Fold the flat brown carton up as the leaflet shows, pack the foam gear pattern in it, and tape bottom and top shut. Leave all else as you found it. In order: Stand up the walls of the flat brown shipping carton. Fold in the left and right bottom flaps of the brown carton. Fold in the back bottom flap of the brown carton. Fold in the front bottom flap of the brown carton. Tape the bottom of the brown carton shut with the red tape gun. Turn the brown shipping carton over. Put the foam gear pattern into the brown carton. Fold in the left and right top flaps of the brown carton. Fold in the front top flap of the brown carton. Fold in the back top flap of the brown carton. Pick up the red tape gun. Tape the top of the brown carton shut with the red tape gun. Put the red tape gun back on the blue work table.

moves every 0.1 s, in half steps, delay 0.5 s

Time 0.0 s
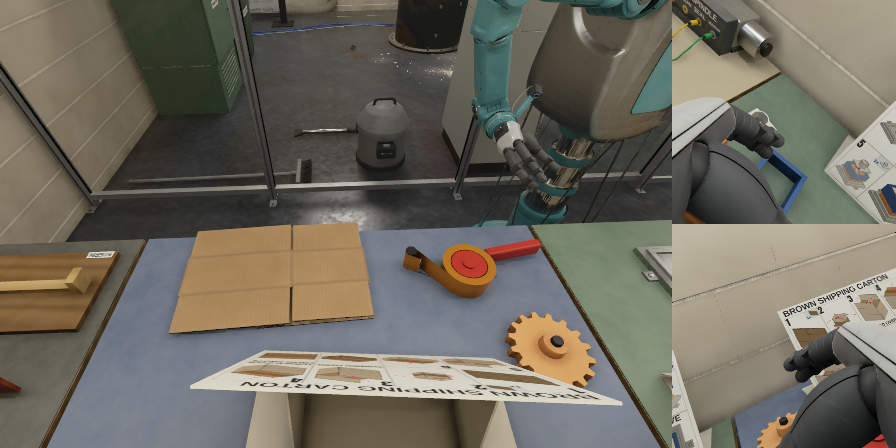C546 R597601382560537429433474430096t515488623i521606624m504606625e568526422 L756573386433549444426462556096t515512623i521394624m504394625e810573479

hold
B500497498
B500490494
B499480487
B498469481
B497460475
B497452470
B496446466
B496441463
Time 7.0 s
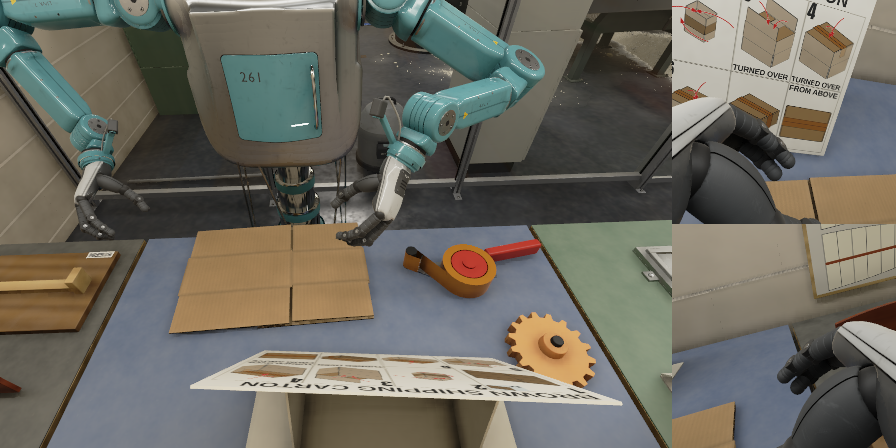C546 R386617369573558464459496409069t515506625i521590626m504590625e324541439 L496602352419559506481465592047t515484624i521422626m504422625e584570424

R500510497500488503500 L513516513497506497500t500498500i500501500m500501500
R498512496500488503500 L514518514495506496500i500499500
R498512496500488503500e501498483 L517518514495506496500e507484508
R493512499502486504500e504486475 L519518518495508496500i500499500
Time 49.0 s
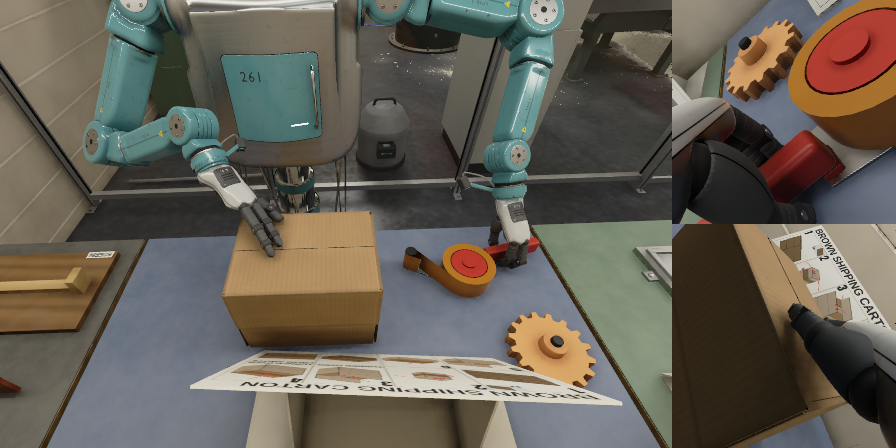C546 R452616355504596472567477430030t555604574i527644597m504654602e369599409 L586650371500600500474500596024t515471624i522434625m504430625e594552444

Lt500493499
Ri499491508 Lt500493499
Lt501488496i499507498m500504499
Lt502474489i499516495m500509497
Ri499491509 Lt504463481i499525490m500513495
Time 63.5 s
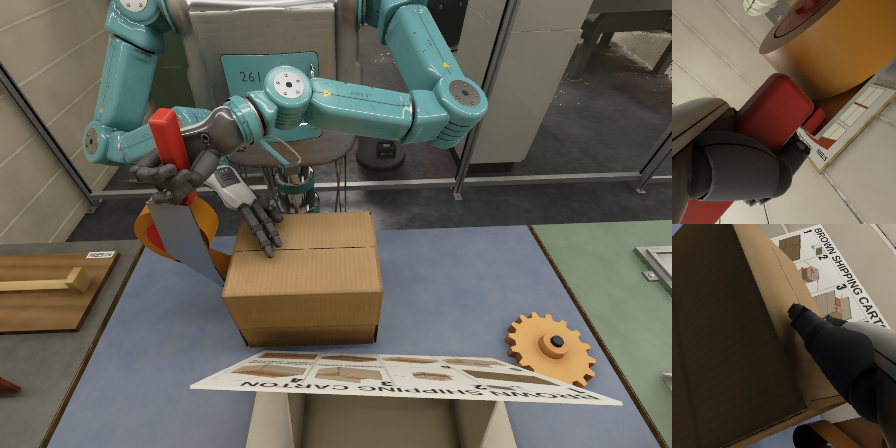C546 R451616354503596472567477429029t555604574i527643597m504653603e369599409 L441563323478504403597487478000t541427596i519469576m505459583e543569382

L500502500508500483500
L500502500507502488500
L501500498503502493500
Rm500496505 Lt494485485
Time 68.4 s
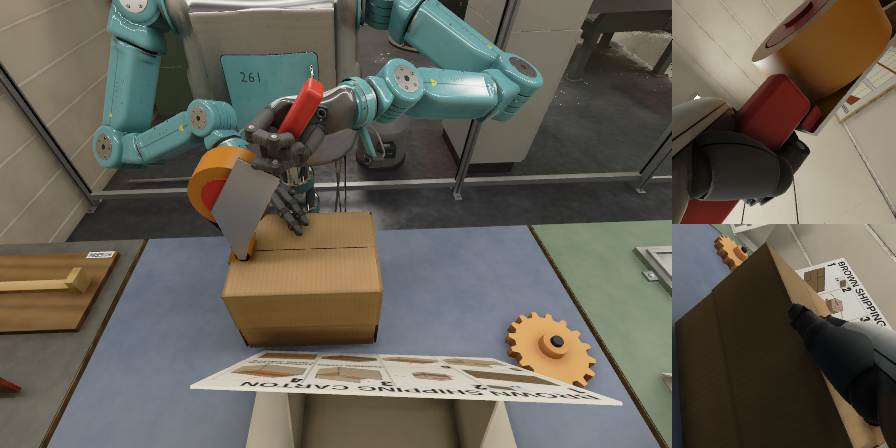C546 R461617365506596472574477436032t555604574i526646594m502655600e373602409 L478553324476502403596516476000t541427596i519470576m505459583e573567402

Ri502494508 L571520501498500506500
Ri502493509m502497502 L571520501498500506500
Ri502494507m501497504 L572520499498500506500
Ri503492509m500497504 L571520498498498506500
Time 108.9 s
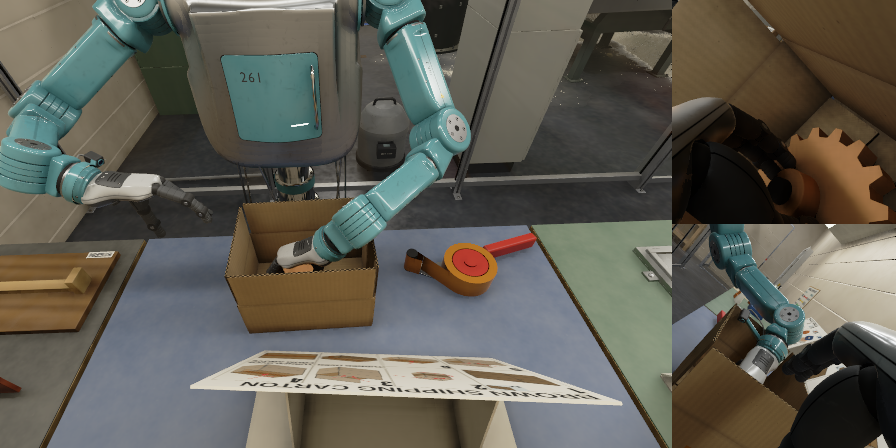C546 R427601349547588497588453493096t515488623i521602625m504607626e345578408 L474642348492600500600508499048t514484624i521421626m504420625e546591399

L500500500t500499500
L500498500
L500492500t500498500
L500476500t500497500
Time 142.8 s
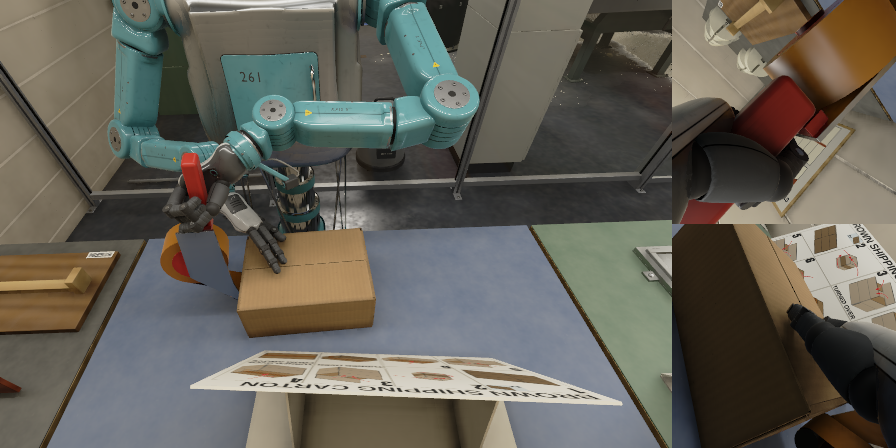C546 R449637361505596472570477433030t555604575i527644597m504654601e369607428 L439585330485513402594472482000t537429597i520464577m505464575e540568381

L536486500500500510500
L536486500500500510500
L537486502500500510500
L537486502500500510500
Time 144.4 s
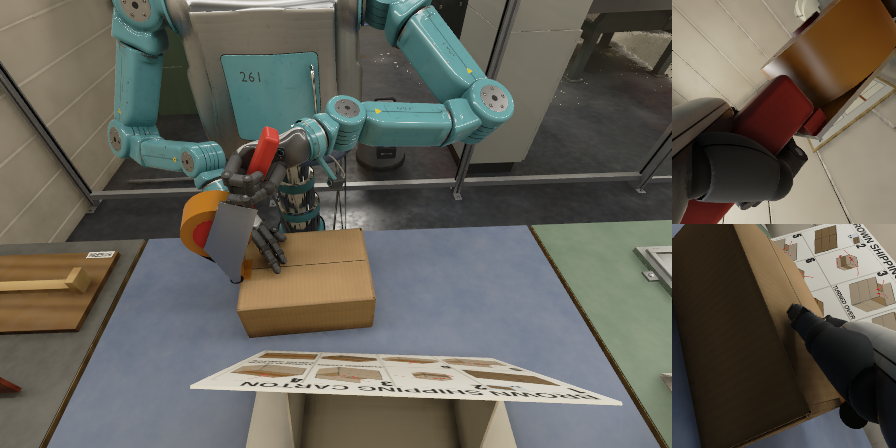C546 R449637361505596472570477433030t555604575i526644597m504653602e369607428 L464573332482504402598507482000t536428597i520464576m506464575e562578399

R493494497506500505500 L526514500
R492480494506498505500m500497503 L513512500501500496500
R502474504503496505500i499494506m500499501 L506510499
R517476521502492504500i499495504m500502498
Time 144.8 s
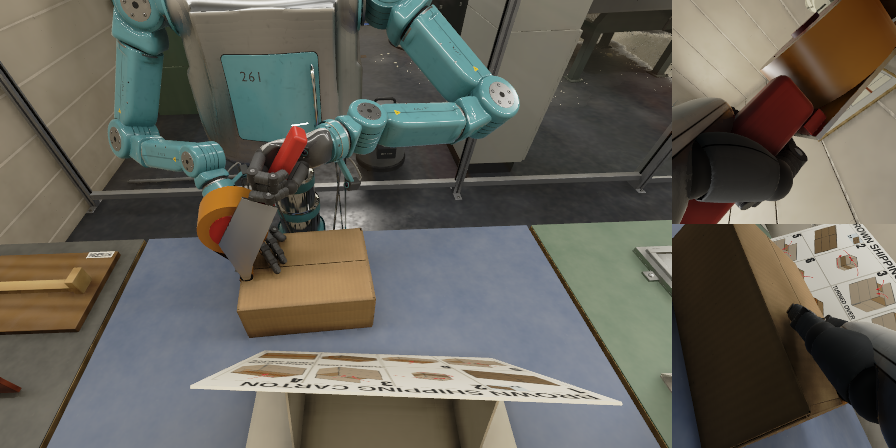C546 R449637361505596472570477433030t555604575i527643597m504653602e369607428 L472573333481502402597513482000t536428597i520464576m506464575e568579406

R529486541502488501500i500505495m500503497
R536498554501488498500i500508492
R532514549500490500500
R523528532500492500500i500504496 L503510500
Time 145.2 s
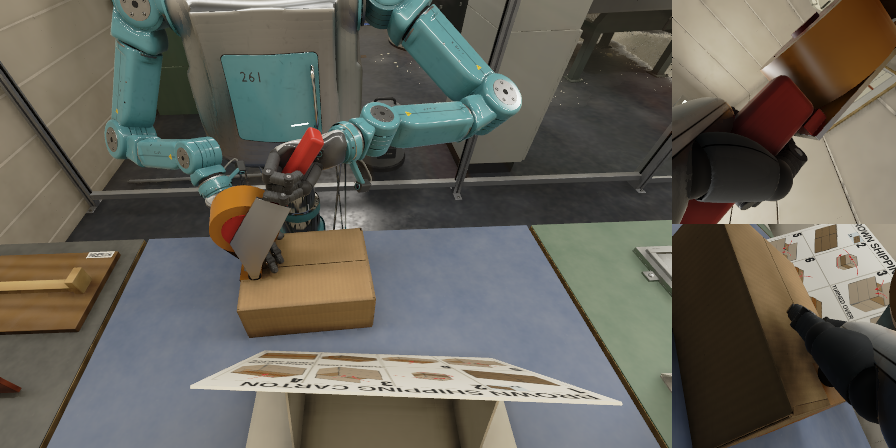C546 R448634360503597474571480433025t555604575i527637604m504650605e368606426 L476574333481502402597515481000t536428597i520464577m506464575e571580410

R513536513
R505534504
R500526500
Rm501499501
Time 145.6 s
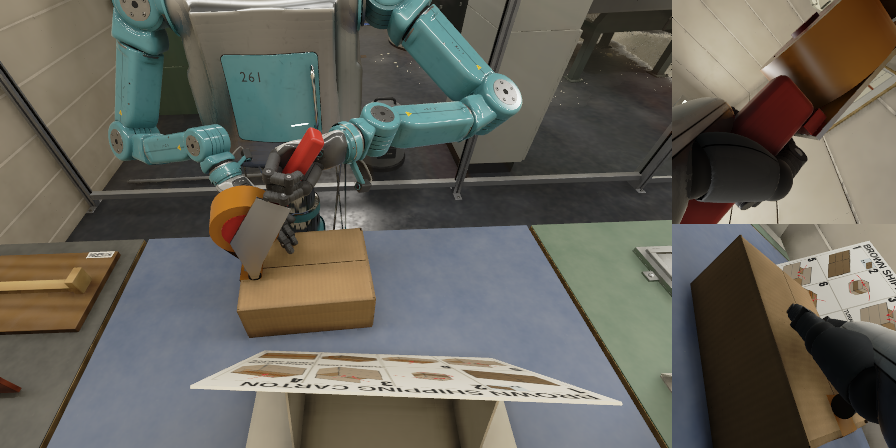C546 R454632370505597475577481439029t555604575i527641599m504653603e370607427 L476574333481502402597515481000t536428597i520464576m506464575e571580411

Ri502497503
Ri502496504m502497504
Ri503495505m502496505
Ri503497504m502495505 L513512500500500497500
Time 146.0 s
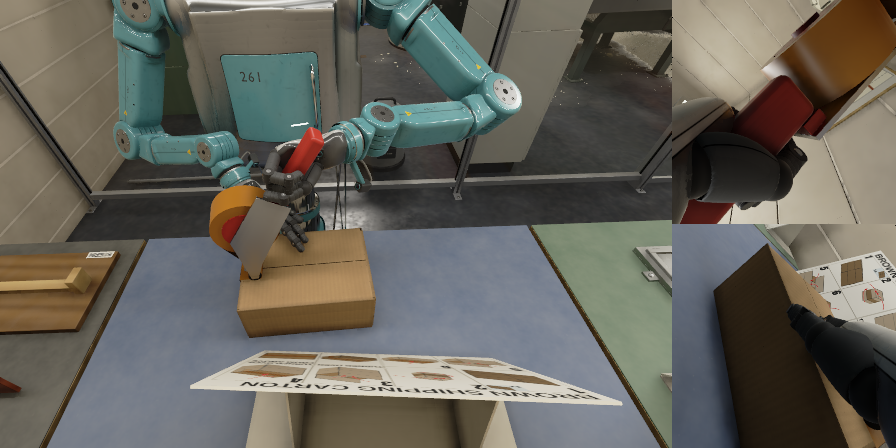C546 R457637373507596474578479441032t555604575i525646594m503655600e371608430 L476574333481502402597515481000t536428597i520464576m506464575e571580411

Ri503496505m502495506 L528514500
Rm502495506 L547516502500500500500
Ri503495506 L560520505499500504500
Rm502494507 L566522504499500507500
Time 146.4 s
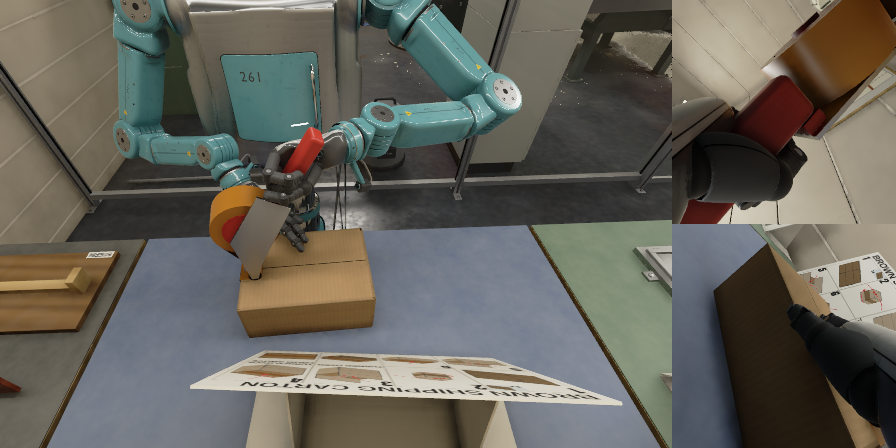C546 R457638372508596473578477441033t555604575i525646593m503656599e370608431 L476574333481502402597515481000t536428597i520464576m506464575e571580411

Ri503495506m502494507 L569522504499498507500
Ri502494507m502493507 L572522504498498506500
Ri502494507 L573522505498498506500
Ri502494508m502493507 L573522505499498504500
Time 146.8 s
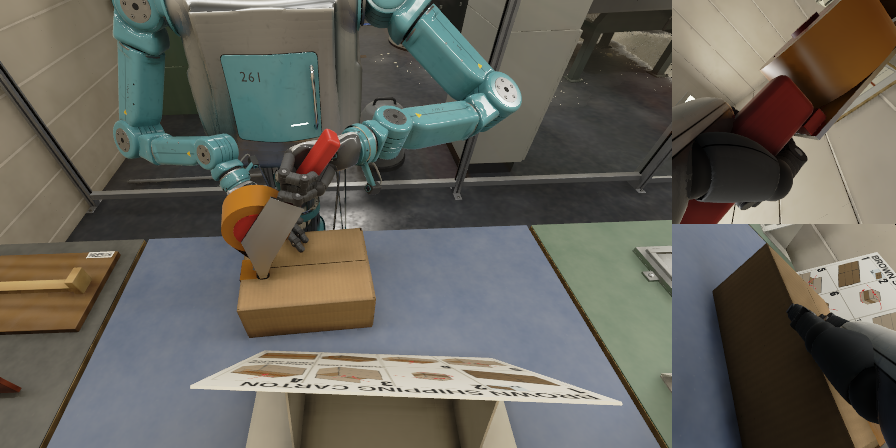C546 R457638372508596473577477441032t555604575i526646593m504656599e370608431 L483575334481501402596519481000t536428597i520464576m506464575e574581416

Ri502493508 L572522504499498504500
Rm502493508 L569522504498500506500
Ri503494506 L570522505498500506500e493512541
L572522504499498504500
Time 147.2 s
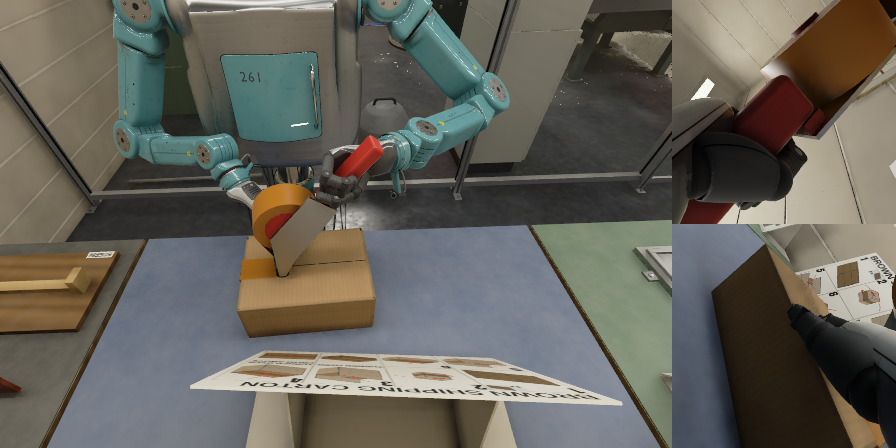C546 R457638372509596473577476441031t555604575i527645595m504654601e370608431 L497577335481498402594528481000t536428597i520464576m506464575e575587430

Ri502493507 L570522505499498504500
L569522504499498504500
L569522504499498504500
L570522505501498506500
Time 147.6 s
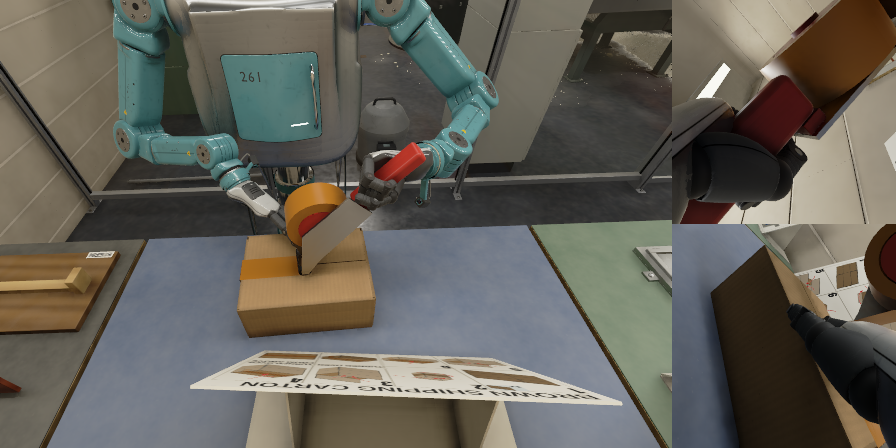C546 R457638372509596473577476441031t555604575i527644596m504653602e370608431 L512580336481496402591536480000t536428597i520464576m506464575e574591441

Ri502493507 L570522505499500507500
L567520505498500506500
Ri502493508 L564518503499498504500
Rm501494506 L556514504499498507500
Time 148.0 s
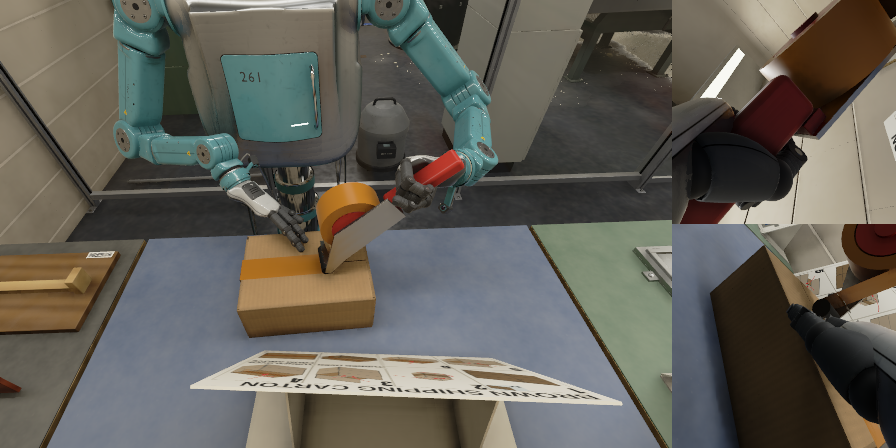C546 R457637372509596472577476441030t555604575i527644596m505653602e370608431 L526582338482493402588544481000t536428597i520464576m506464575e573593448

L549510503500498510500
Ri502493507 L540510501500498510500
Ri502493507 L533512501499498507500
L524520502499498507500
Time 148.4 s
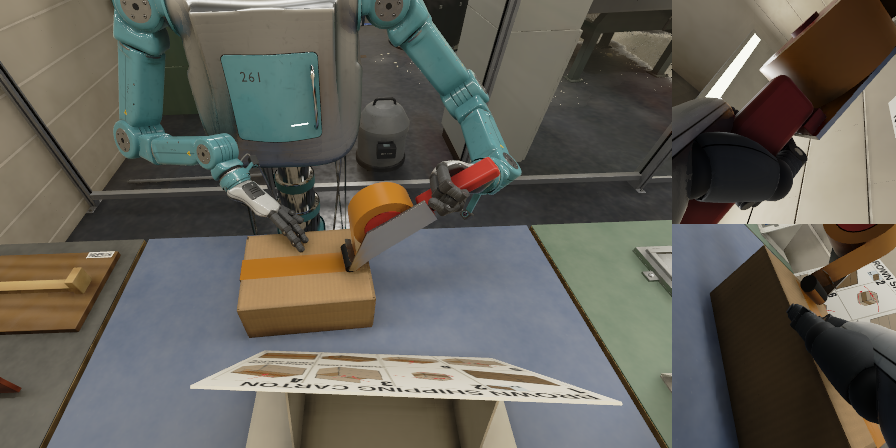C546 R457637372509596472577476441030t555604575i527644596m505653602e370608431 L541585339482490402583551480000t536428597i520464577m506464575e573593451

L516528500498498509500
L508530499498498512500
Rm501495505 L501530498497496513500
L493524499494494521500
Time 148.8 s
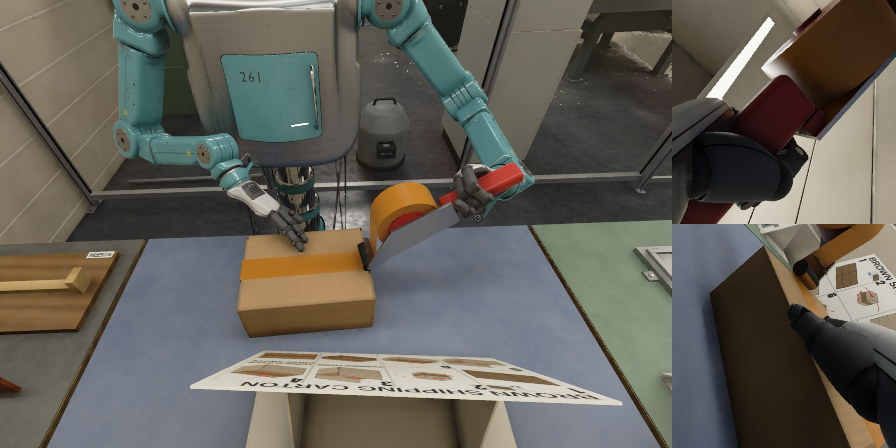C546 R457637372509596472577476441030t555604575i527644597m504653602e370608431 L551588340484488402579558480000t537428597i520464577m505464575e572594451

Rm502496505 L488514498492492527500
Rm503496505 L490504497491490531500
Rm503496505 L498494496490488535500
Ri503493507 L501490498491490534500
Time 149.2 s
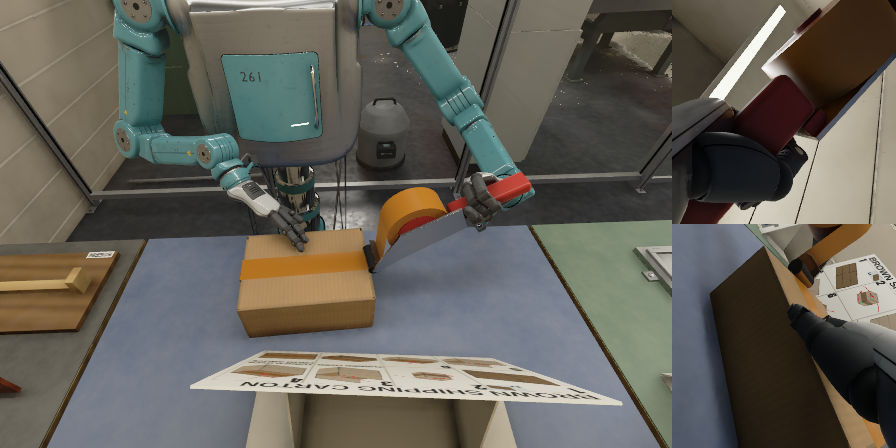C546 R458637372509596472577476441030t555604575i527643597m504653602e370608431 L555592340486486402574564480000t537428597i520464576m505464575e569596449

Rm503496504 L500492500492492529500
Ri504494506 L501494498494494521500
Rm503497503
hold
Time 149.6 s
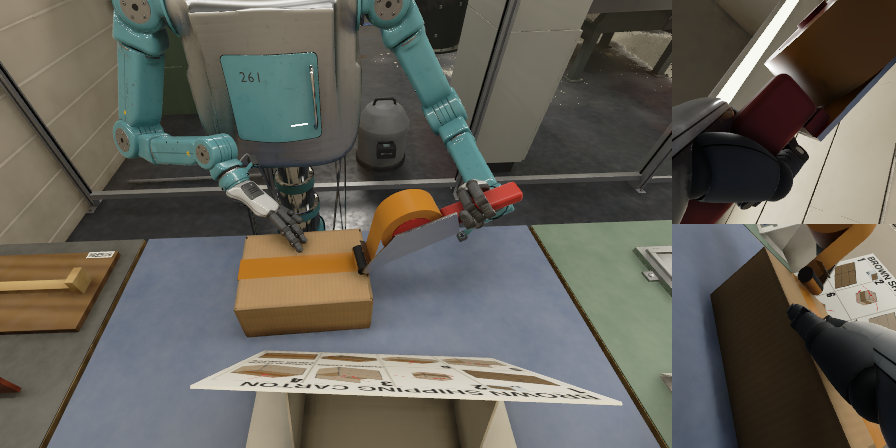C546 R457637372509596472577475441030t555604575i526643597m504653603e370608432 L554594340494478403561576479000t538428597i520464577m505463576e562602448

hold
hold
Rm503497503 L500500500502500504500
L498496499502502501500
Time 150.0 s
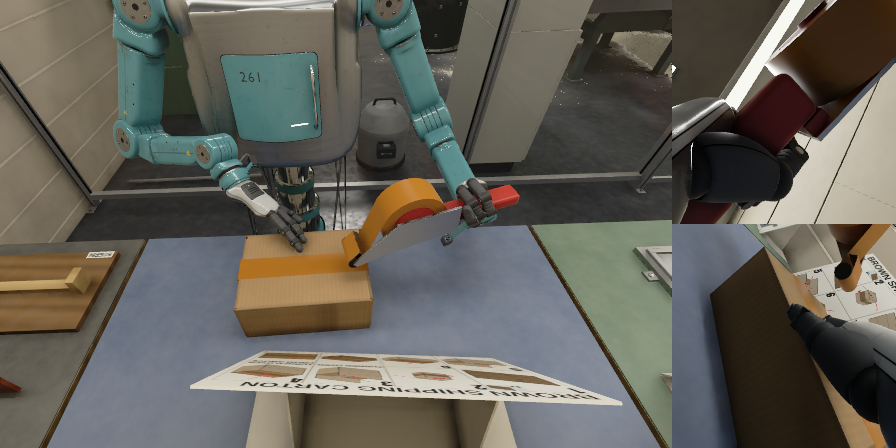C546 R457637372509596472577475441030t555604575i526643597m504653603e370608432 L554592340503472404549584477000t538428597i520464577m505463576e553607447

L491486498503506487500
L484476497504510470500
Rm503497503 L480470497507514459500
L481468498508514455500
L490478497507512459500
L498492499506510467500
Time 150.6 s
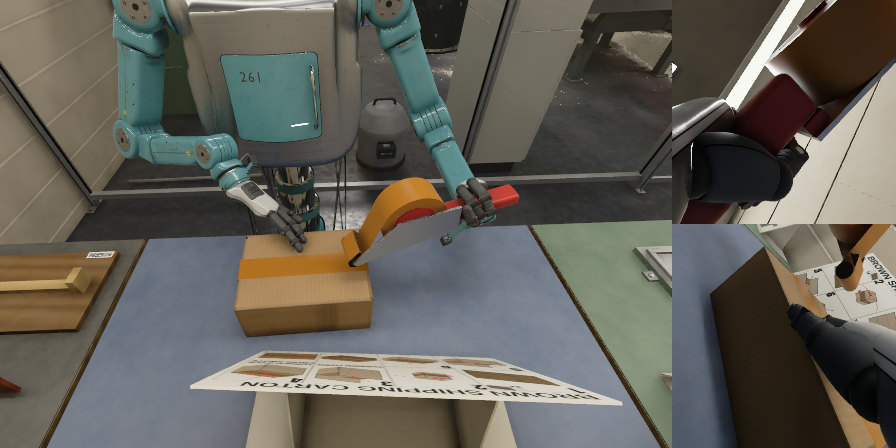C546 R457637372509596472577476441030t555604575i527643597m504653602e370608432 L554592340503473404549584477000t538428597i520464577m505463576e553607447

L503510500505506478500
L501524498503502487500
Rm503497504 L496530499501500493500
L491532498
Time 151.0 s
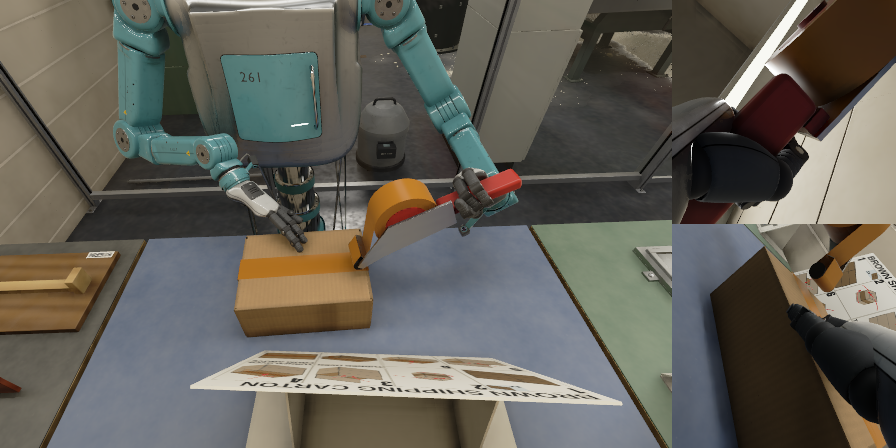C546 R457637372509596472577476441030t555604575i527643597m504653602e370608432 L550587340489476403567570475000t538428597i520464577m505463576e565599448

Rm503497503 L487528497499496504500
L484524497496494512500
L481520498493492518500
Ri505494507 L484512497492490522500
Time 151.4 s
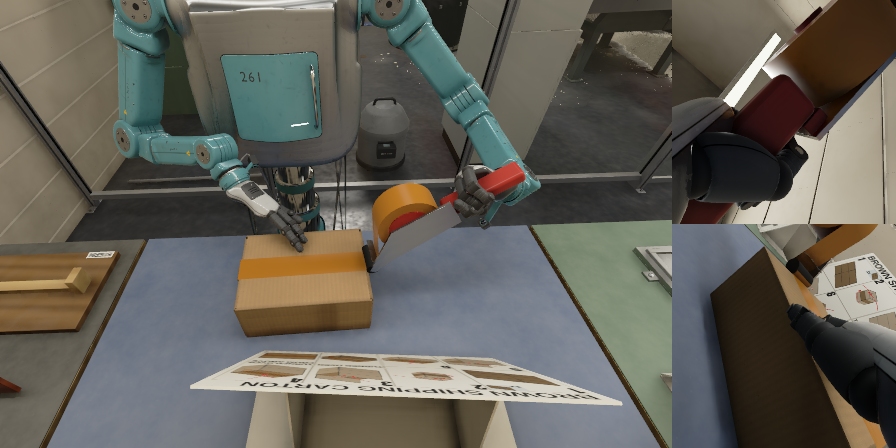C546 R457637372509596472577476441030t555604575i527644597m504653602e370608432 L550587340479483404580553473000t537428597i520464576m505464576e572594447

Rm502497504 L486508499492490522500
L488506498492492519500
Ri505495506m502497504
Ri505494506
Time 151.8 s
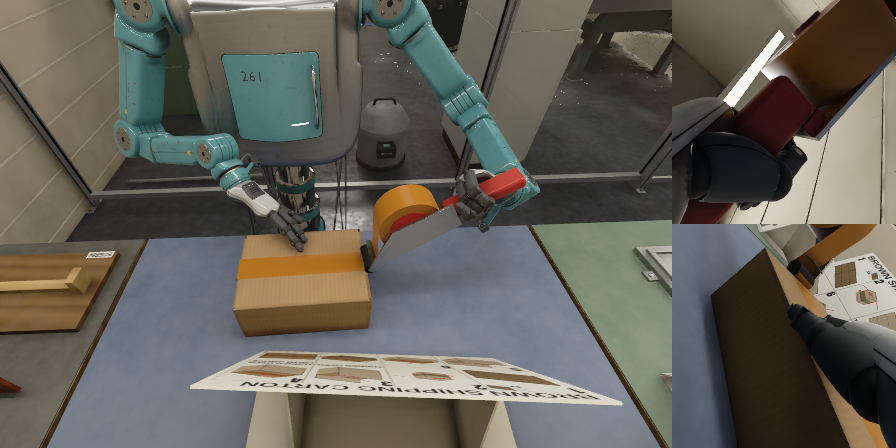C546 R457637372509596472577476441030t555604575i526643597m505653602e370608432 L550589340479482404577557473000t536428597i520464576m505464575e570595446

hold
Ri505493507m502498503
Ri505495505m502498502 L488506498499496504500
Ri505495505m502497503 L485500493500502497500
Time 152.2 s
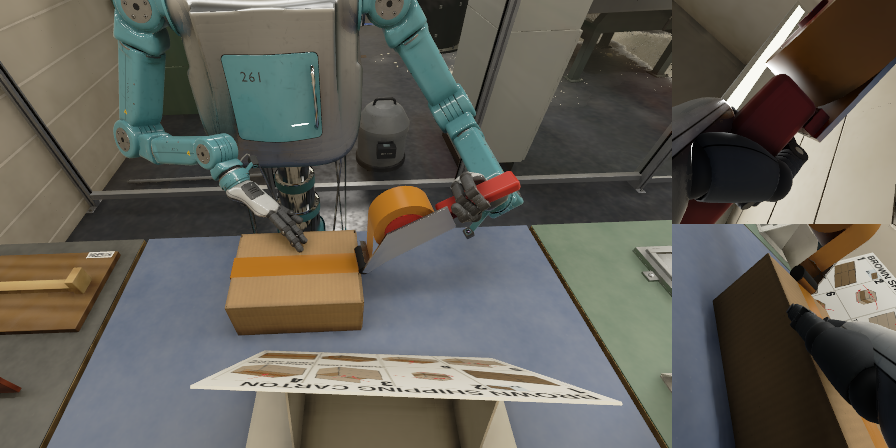C546 R457637372509596472577476441030t555604575i526644597m505653602e370608432 L549589339485477404570566473000t538428597i520464577m505463576e565600446

Ri505495504m501496504 L482496488499506492500
Ri505495504m501499501 L482500488499506489500
Ri505495504 L482508491499506492500
Ri505495503 L482518493501502496500
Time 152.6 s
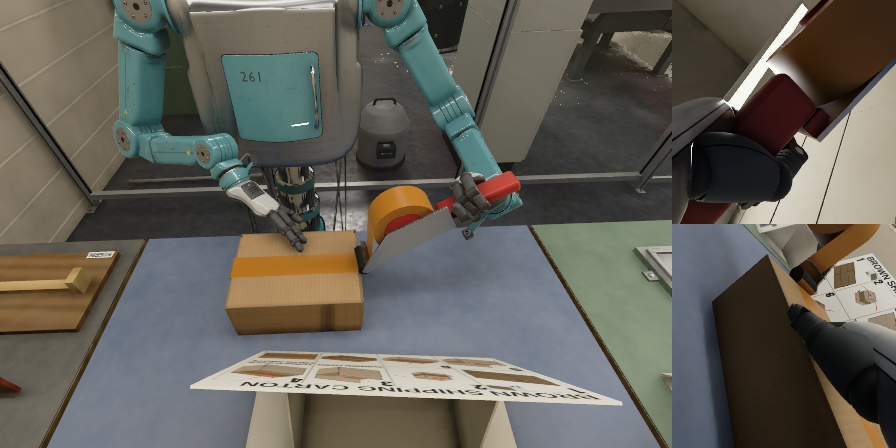C546 R457637372509596472577475441029t555604575i526643598m505653603e370608432 L549589339485476404570566473000t538428597i520464577m505463576e565600446

Ri506496503m501499501 L480524497
Ri506496502 L473524499500498500500
Ri505495503m501498502 L474518500
L482514501497496500500
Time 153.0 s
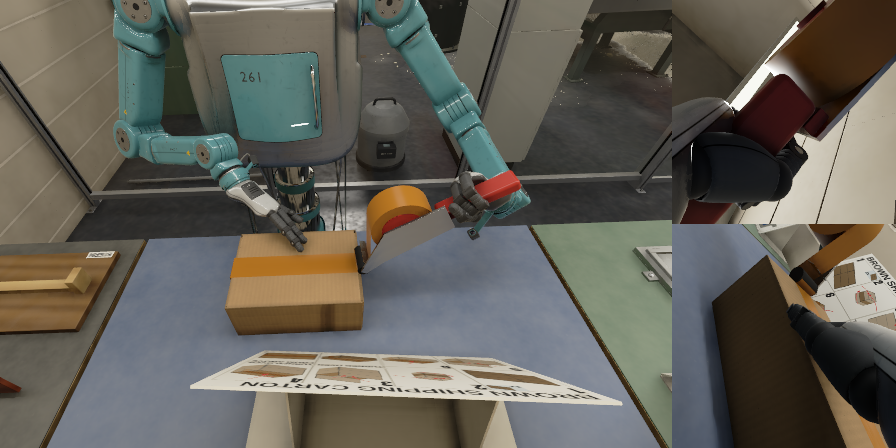C546 R457637372509596472577475441029t555604575i526643598m505653603e370608432 L547588338478478405573560469000t538428597i520464577m505463576e568597443

Ri504494505
Ri504495504m501497503
Ri504495505 L486514499
L486512499498496499500
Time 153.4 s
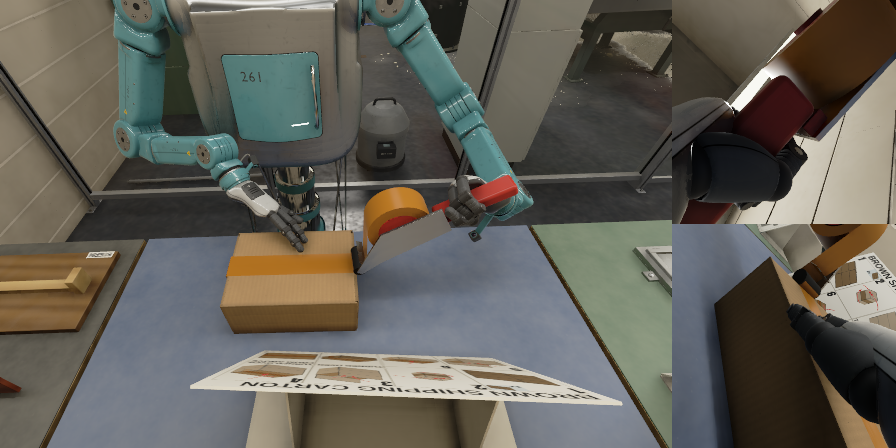C546 R457638372509596472577476441030t555604575i527644596m505654602e370608432 L546589337475479405574559467000t537428597i520464576m505464576e568597442

Ri504495506m501497504 L488504498500496497500
Rm501496504 L488494498498498496500
Ri503495507 L493484497499498494500
Rm501496505 L498476496499498494500
Ri503494507m501496505 L504474498499498494500
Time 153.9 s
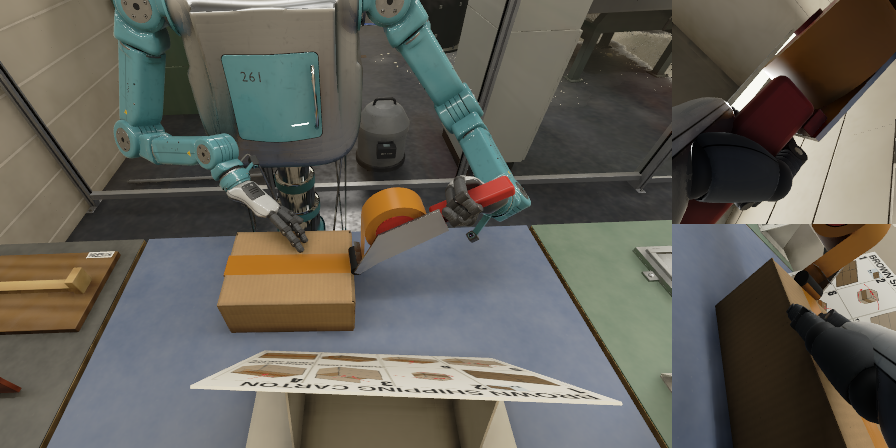C546 R457638372508596473577476441030t555604575i528643594m504654601e370608432 L545589337475479406574559467000t537428597i520464576m505464576e568597442

Ri503494507 L504478498499500494500
Ri503494507 L504488498
Ri502494508m501496505 L503496497502498501500
Ri502493508 L501500498502498501500
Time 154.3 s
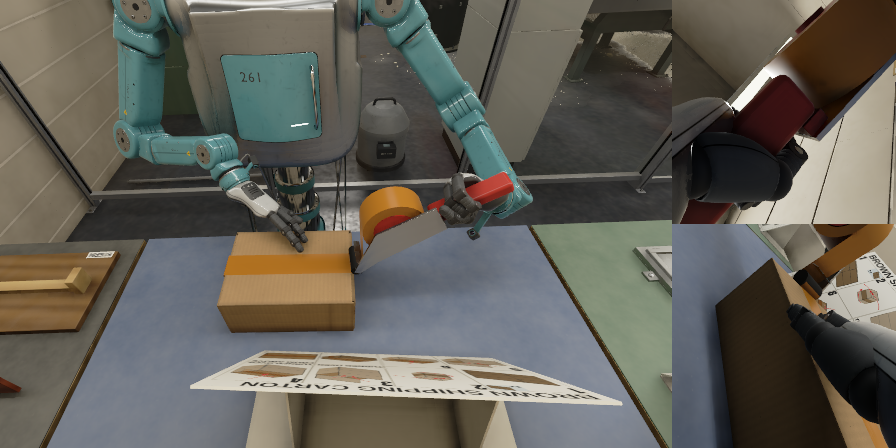C546 R457638372509596473577476441031t555604575i528644595m504654600e370608432 L543587336473481406575557467000t538428597i520464576m505464576e569596442

Ri502493507
Ri502492508 L500502500
Ri503494506m502497503 L498512499
Ri502494507 L494522498500502503500
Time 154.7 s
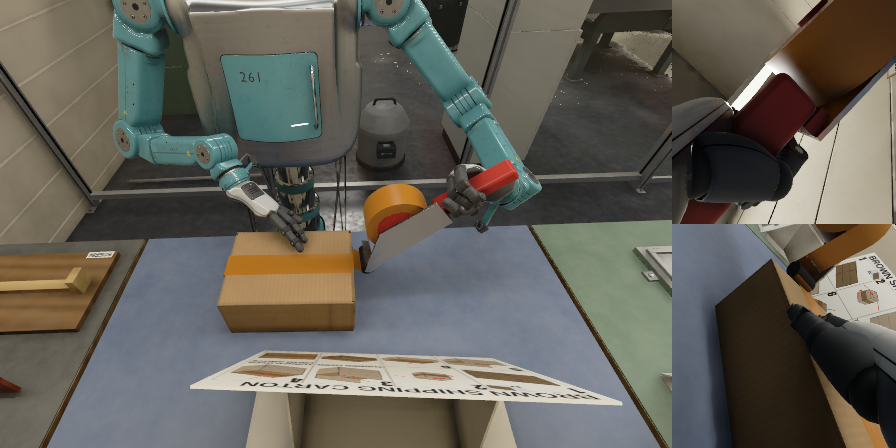C546 R457638372509596473577476441031t555604575i527644596m504654601e370608432 L544583336473481406578553467000t538428597i520464576m505463576e572594442

L491526495
Rm502496504 L485522496500502503500
Ri502493507 L481514498501500506500
L478506498499498507500
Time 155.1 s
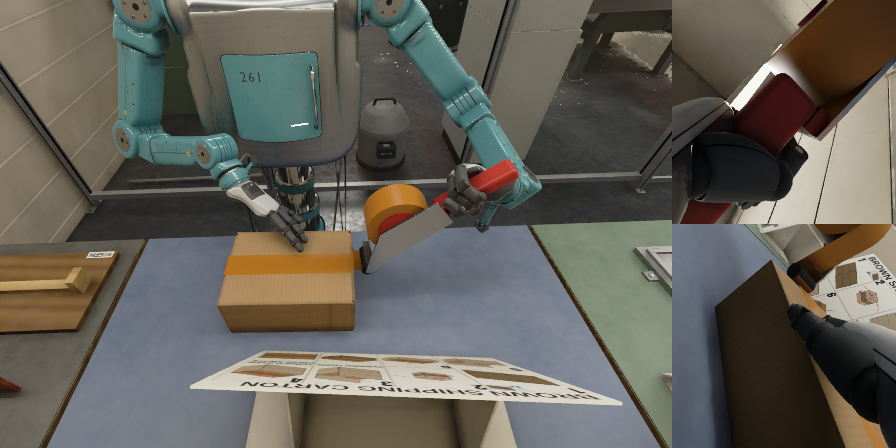C546 R457637372509596472577476441030t555604575i527644597m504653602e370608432 L544583336473482405579552468000t538428597i520464576m505463576e572594443

L478500498500498510500
L483494499500498513500
hold
L498498499
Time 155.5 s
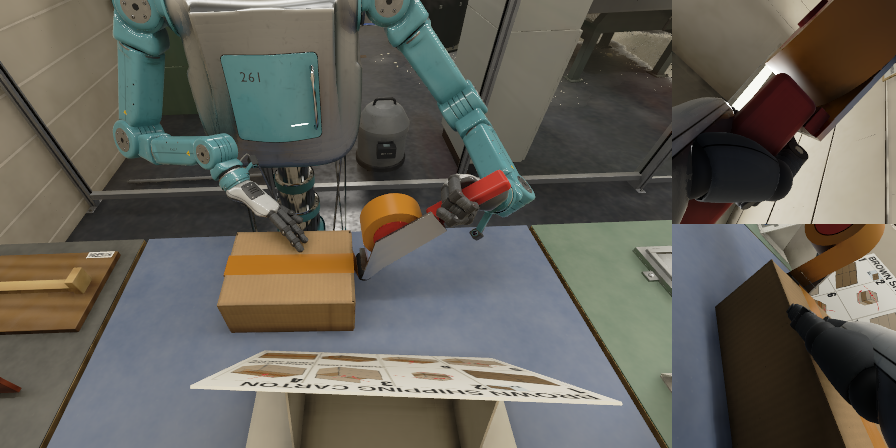C546 R457637372509596472577476441030t555604575i527644596m504653602e370608432 L541588336472481406578552466000t538428597i520464576m505463576e569596441

hold
hold
Rm503497504
Ri502493507
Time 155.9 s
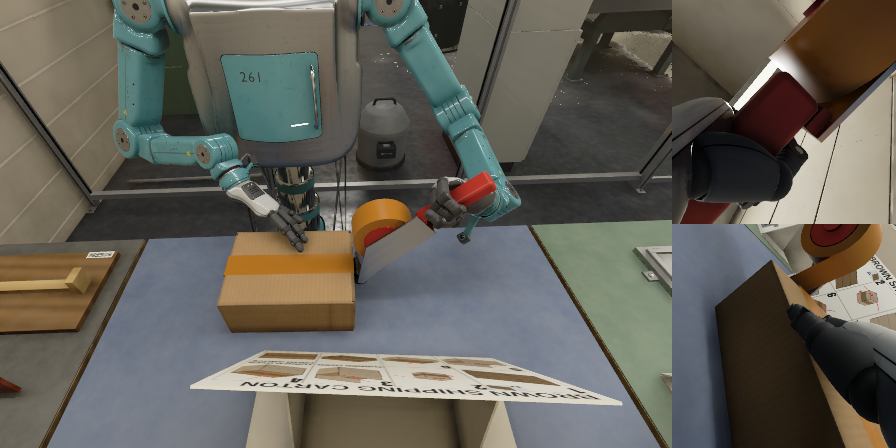C546 R457637372509596472577476441030t555604575i527644596m504653602e370608432 L537588336474478406576555466000t538428597i520464577m505463577e566599442

L501502498501498508500
Rm503497503 L506504499502496514500
Rm503498502 L508504499502494522500
L511504499503492525500
Rm502497503 L511506499503492525500
L508504499501494524500
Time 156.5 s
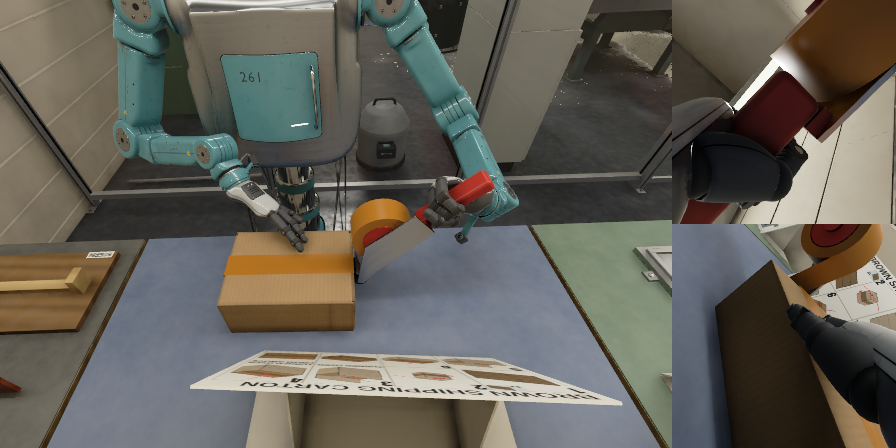C546 R457637372509596472577476441030t555604575i527644596m504654602e370608432 L537588336475478406576556466000t538428596i520464577m505463577e566599442

L506502499502496517500
Ri502493508
hold
hold
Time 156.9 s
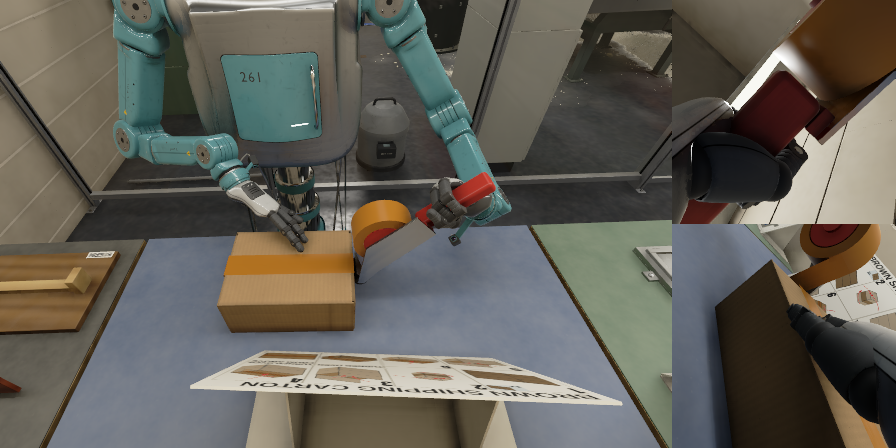C546 R457637372509596472577476441030t555604575i527644596m504654602e370608432 L539589336480476405570564469000t538428596i520464577m505462577e562601442

L501500498500498513500
Ri502493507 L503500497499496520500
Ri501492508m503497504 L503500497498496522500
Ri502493507 L501498498499496520500
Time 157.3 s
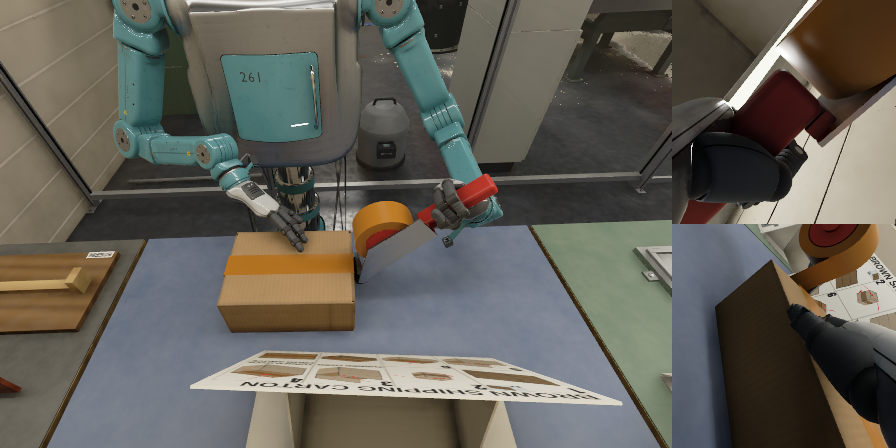C546 R457638372509596472577476441030t555604575i527644596m504654602e370608432 L541590336485474404565570471000t537428596i520464577m505462577e559603443

Ri501492508 L501498498500496516500
Rm503497503
Rm503498502
hold
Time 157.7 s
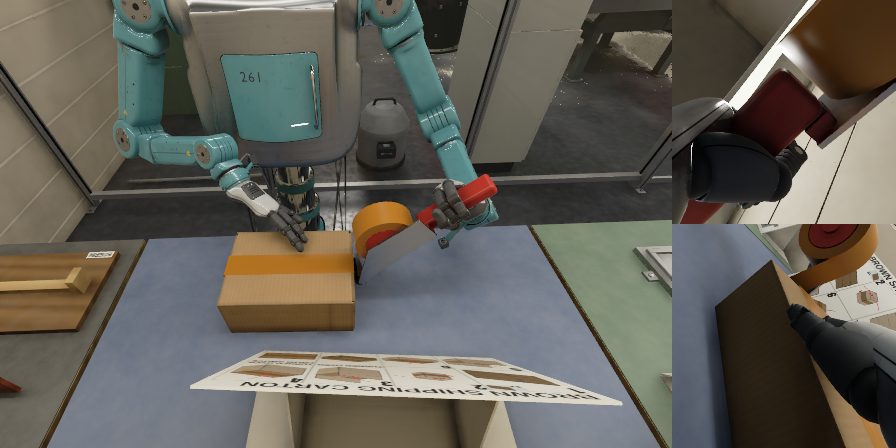C546 R457637372509596472577476441030t555604575i527644596m504653602e370608432 L541590336488472405560574471000t537428596i520464577m505462577e557605443

Rm503497503
L500500497500498513500
Ri502492508 L503500497498496519500
L503500497498494522500
Rm502497503 L501498498498494522500
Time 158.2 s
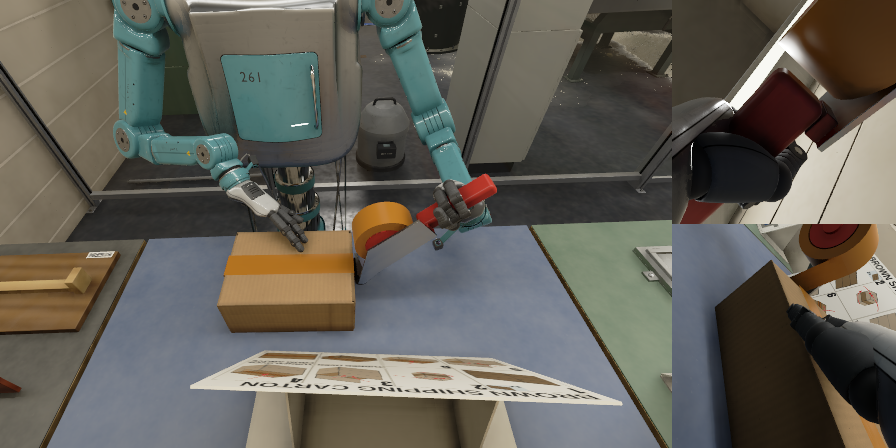C546 R457637372509596472577476441030t555604575i527644597m504654602e370608432 L542589336491471405556578471000t537428596i520464577m505462578e554606442

L501498498499496517500
Lt498487487
hold
Rm502497504
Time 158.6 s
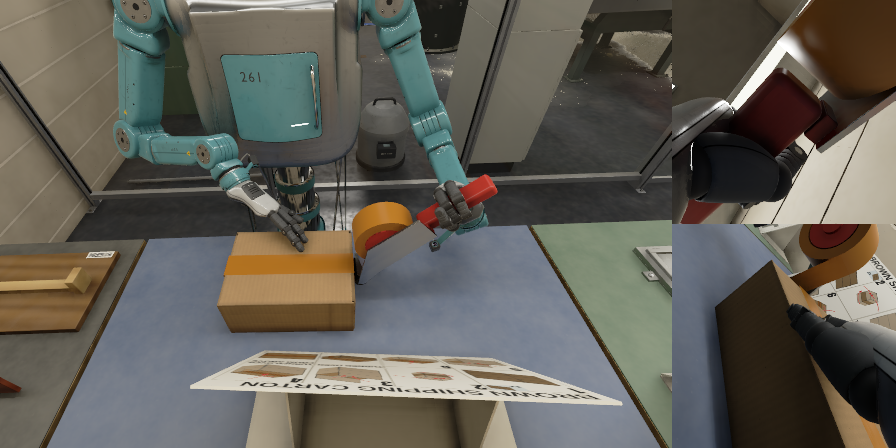C546 R457637372509596472577476441030t555604575i527643597m505653602e370608432 L542589336494469405552580471000t537428596i519464577m505462578e552607442

L498500499501498508500t499487488
L498500499501496511500
L498500499502496514500
Rm502497503 L500500497500496516500
L500500497500496516500
hold
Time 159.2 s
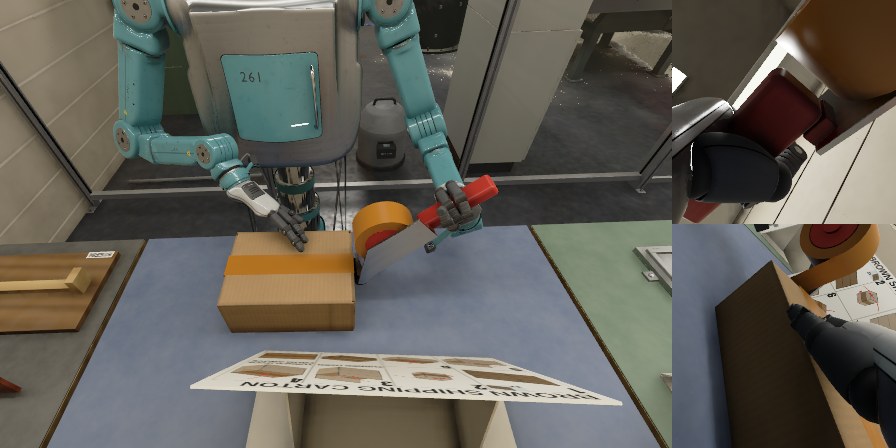C546 R457637372509596472577476441030t555604575i527643597m504653602e370608432 L543589336497468405548583470000t537428596i519464577m505462579e550608441

hold
L497506497
L497516497501498511500
L496524499
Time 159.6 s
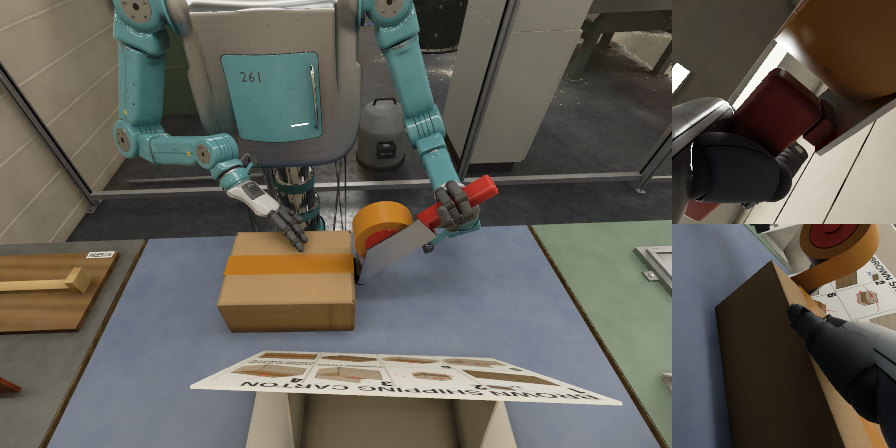C546 R457637372509596472577476441030t555604575i527643597m504653602e370608432 L543589335499467406545584470000t538428596i519464577m505462579e548609441

L496526499
L496526499
L494526498501498508500
Ri503493508 L491524498501498506500
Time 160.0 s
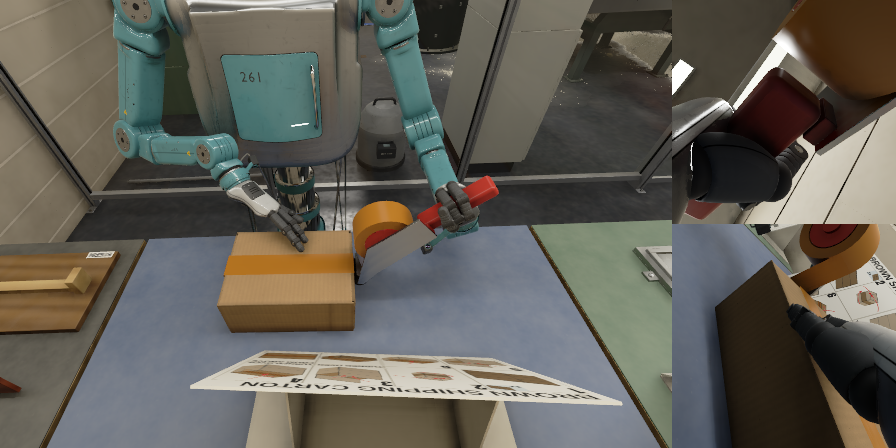C546 R457637372509596472577476441030t555604575i527643597m504653602e370608432 L543590335501467406544585470000t539428596i520464577m505464577e547609441

L487516497503498503500
Rm502497503 L481504498504498495500
Ri503493507 L477496497503498490500
Ri503494507 L476490498504498488500
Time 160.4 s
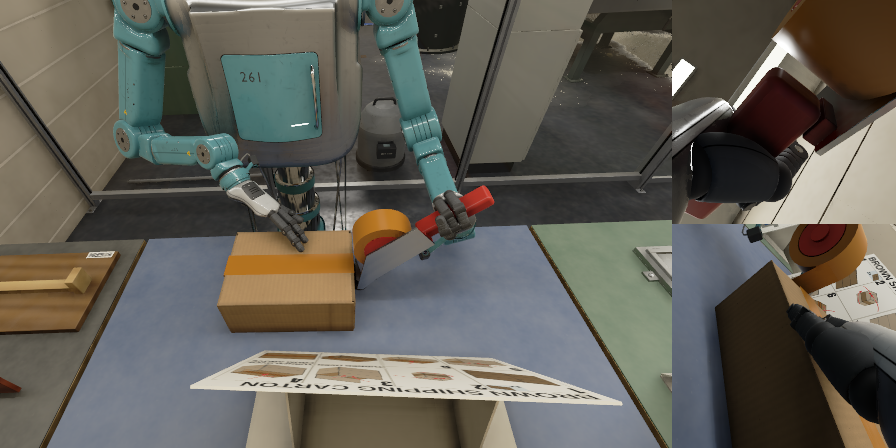C546 R457637372509596472577476441030t555604575i527643597m504653602e370608432 L543595335501467406543585470000t539428596i520464577m505464577e546610439

L476486498505498484500
L472486500505498481500
Ri502493508 L470486499506500479500
Ri502492508 L471486497506500479500
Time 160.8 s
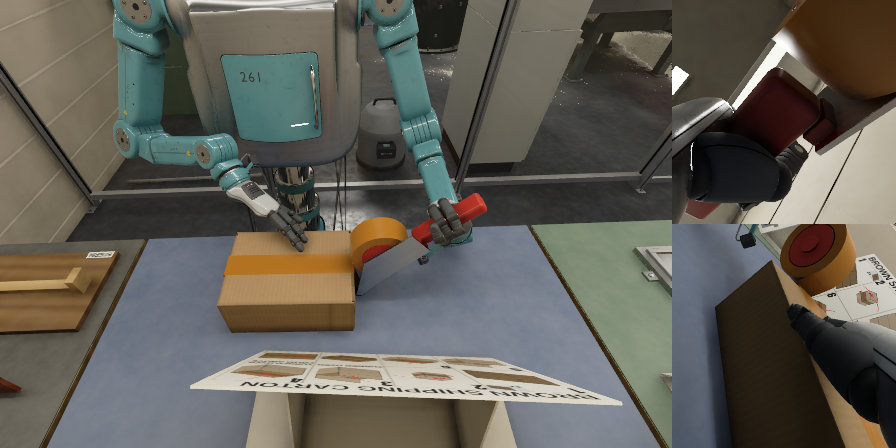C546 R457637372509596472577476441030t555604575i527644597m504653602e370608432 L541598335499467406548583471000t539428596i520464577m505464577e546609439

Ri503493507 L476488498505498481500
L484488500503498484500
Ri503494506 L497490500502498488500
Ri502493507m502497504 L518490499502498494500
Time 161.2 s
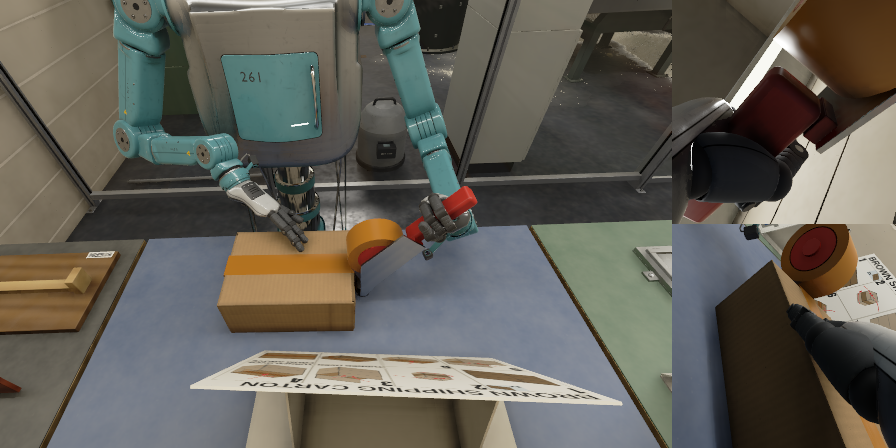C546 R457637372509596472577476441030t555604575i527644597m504653602e370608432 L537595335494470405561574472000t539428596i520464577m505464576e550608441

Ri502492507 L541486500502498501500
Ri502492508 L560472502501498508500
Ri502492508 L568456501501498511500
Ri502491509 L564430500500500513500
